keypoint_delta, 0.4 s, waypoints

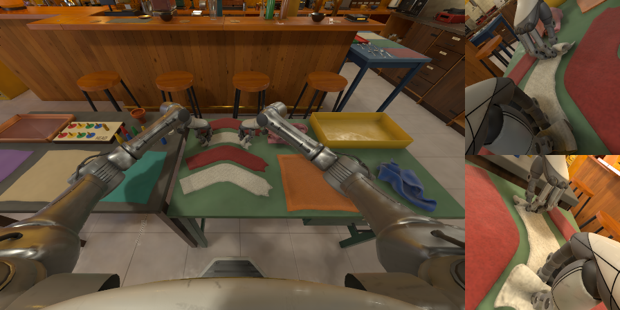R 70 582 591, -3 100 2, -88 -3 47, 2, tips 18 45 132, 24 62 134, 6 64 135, -11 61 132. L -145 582 592, 2 100 1, -90 3 -44, 0, tips 18 -46 131, 25 -62 134, 7 -62 134, -11 -59 132. Base. Head 0 50. Camera 1398, 0 77 64, 100 0 0

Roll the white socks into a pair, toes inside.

R500498501497499502504500498t501514495i499491497m500495499r500499499 L500497502501499499501500499t501486494i498511496m500504499r500502500 B500500500
